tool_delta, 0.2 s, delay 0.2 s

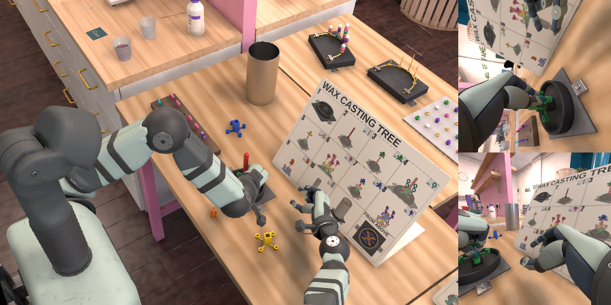R 196 1017 719, -59 52 62, 52 -34 78, 17, tips 13 19 105, 13 59 105, 5 37 62, -8 34 56. L 75 1030 765, -22 89 39, -65 17 -75, 0, tips 11 -36 105, 14 -44 106, 5 -38 54, -8 -36 48. Base. Camera 1093, 1 76 65, 100 -1 0

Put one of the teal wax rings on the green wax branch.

R500500500500500500499t500500500i500500500m500500500r500500500 L500501502500500500500t503485495i503514495m500500500r500500499 B500500500
